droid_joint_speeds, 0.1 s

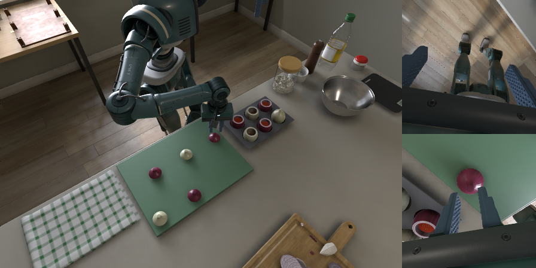R joints 57 74 -62 118 -99 91 -75, 378 -335 990, 0 1 -100, -89 -46 0, 26. L joints 126 43 -96 108 120 -99 66, 380 163 1231, 0 0 -100, 0 -100 0, 110. Torso joints 469. Base. Camera 556 -894 1748, -23 54 -81, 92 39 0

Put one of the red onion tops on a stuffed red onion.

[-0.01, 0.01, -0.01, 0.02, -0.02, 0.01, -0.04, 0.76, 0.01, 0.00, 0.00, 0.02, 0.01, 0.00, 0.01, 0.00, 0.000, 0.000, 0.000, 0.00]
